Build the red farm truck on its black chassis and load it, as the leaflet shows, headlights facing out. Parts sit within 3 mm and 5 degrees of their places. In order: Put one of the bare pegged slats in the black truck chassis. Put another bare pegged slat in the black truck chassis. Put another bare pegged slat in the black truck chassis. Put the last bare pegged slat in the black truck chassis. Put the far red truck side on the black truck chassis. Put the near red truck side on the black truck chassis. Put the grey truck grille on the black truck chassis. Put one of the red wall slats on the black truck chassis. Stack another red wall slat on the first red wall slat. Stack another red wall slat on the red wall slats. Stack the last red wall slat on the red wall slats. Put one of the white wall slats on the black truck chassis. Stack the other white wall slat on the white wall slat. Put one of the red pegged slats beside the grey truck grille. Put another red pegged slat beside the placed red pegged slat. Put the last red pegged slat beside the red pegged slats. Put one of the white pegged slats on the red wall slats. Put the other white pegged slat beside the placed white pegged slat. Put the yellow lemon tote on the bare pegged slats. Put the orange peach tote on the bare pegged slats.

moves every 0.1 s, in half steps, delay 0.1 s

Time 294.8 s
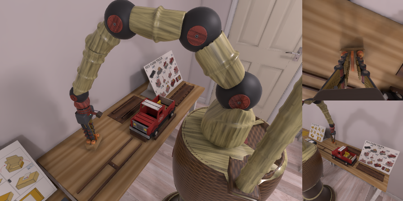C537 R421678408500600500519500598010e484525388

hold
hold
hold
hold
R505486504
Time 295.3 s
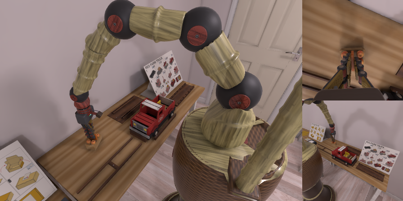C537 R421678408500600500519500598007e484525388

R512468507500498500500
R529450519500490500500
R557444537500482500500
R577442551500476500500
R587442559500474500500
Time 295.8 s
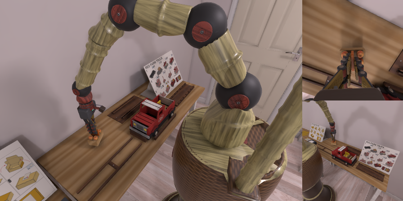C537 R429668413499600500511500599007e492514391

R589440560501472498500
R589440560501472498500
R587440559501472498500
R588440557501472498500
R590440558501472496500
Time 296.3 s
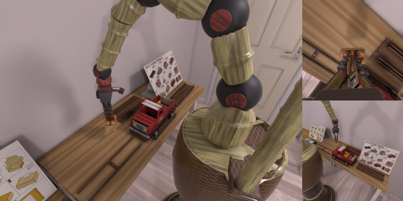C537 R450654428498600500486500599007e509499397

R590440558501472496500
R589440560501472498500
R587440559501472498500
R589442560501472498500
R588442557501472498500
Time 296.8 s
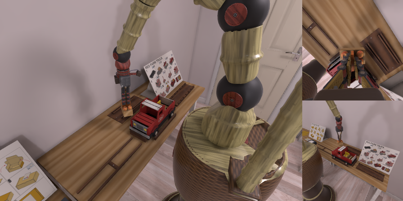C537 R472639443499600500463500593007e526488400

R591454560501472498500
R593472561501470496500
R596490564501468496500
R596496564501468498500
R598500565501468498500
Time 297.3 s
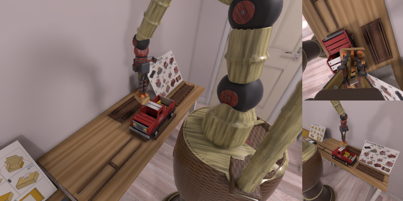C537 R495632459499600500440500580007e539484405

R600502564501470498500
R600508564503470499500
R597514562503468499500
R583536553503472499500
R559566538501482498500
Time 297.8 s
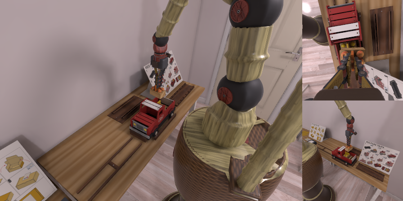C537 R520635475499600499421500561007e549487414

R534592519501490496500
R512596507
R503582499
R499566496
R501544496
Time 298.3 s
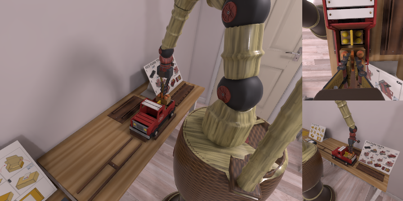C537 R526656479501600499417501556007e546500427

hold
R501502498
hold
hold
hold
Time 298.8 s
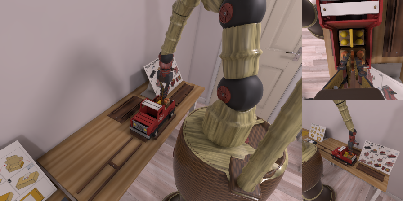C537 R526661479500600500417500556007e546502428

hold
hold
R501496496
R502496494
hold
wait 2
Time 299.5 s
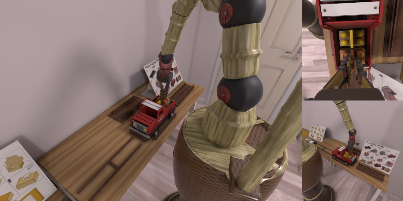C537 R525661479500600500417500556007e546502428

R501508498
R501518496503500499500
R501520496
R501512496
R501504498
R503500497
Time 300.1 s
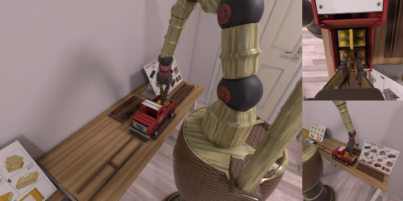C537 R525665479501600501417501556007e544505429

hold
hold
hold
R501498496500500500519
hold
hold
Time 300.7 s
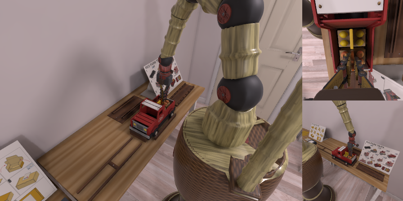C537 R526665479501600500417501556010e545505430

hold
R501496498
hold
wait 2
R501476498500500500534
R501456498
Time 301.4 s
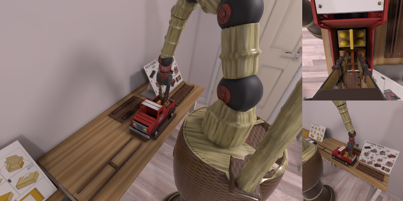C537 R526665479501600500417501556026e545504429

R501438498
R504436495
R503428497
R501426498
R500434500
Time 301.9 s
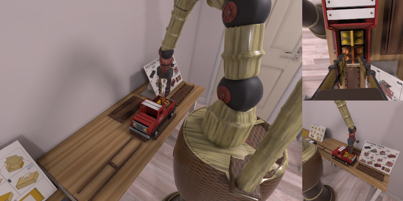C537 R526650479501600501417500556046e548493421

R501450498
R501472496
R500486500
hold
hold
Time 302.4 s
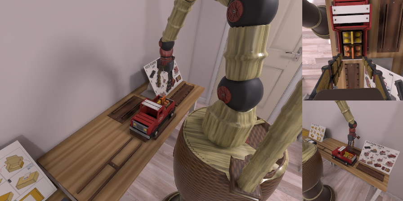C537 R525641479501600500417501556060e549490418

hold
hold
hold
R502496494
hold
hold
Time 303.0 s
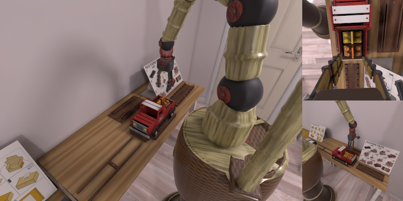C537 R526641479501600500417501556060e549490418

hold
hold
hold
hold
hold
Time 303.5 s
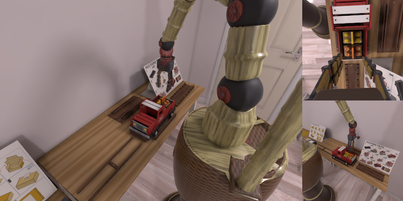C537 R526641479501600500417501556060e549490418

hold
hold
hold
hold
hold
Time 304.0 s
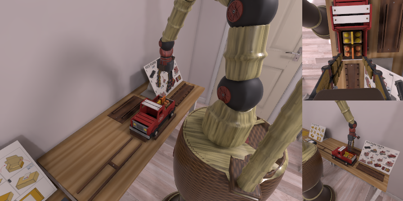C537 R526641479501600500417501556060e549490418

done
